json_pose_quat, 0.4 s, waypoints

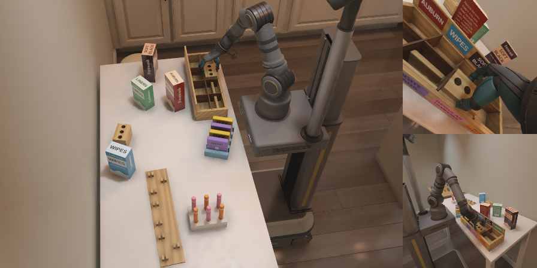R 276 -307 72, 0 1 -100, 100 -3 0, 49, tips 11 7 104, 18 68 105, 4 69 105. Base. Camera 539 1170 1373, -10 -64 -76, -99 14 1
{"arm": {"position": [0.276, -0.307, 0.072], "rotation": [0.002, -0.716, -0.698, -0.003], "gripper": 0.049, "thumb": [0.011, 0.007, 0.104], "index": [0.018, 0.068, 0.105], "middle": [0.004, 0.069, 0.105]}, "base": [0.000, 0.000, 0.000]}

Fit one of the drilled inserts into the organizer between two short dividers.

{"arm": {"position": [0.276, -0.307, 0.071], "gripper": 0.056, "thumb": [0.011, 0.005, 0.104], "index": [0.018, 0.072, 0.105], "middle": [0.004, 0.074, 0.105]}}
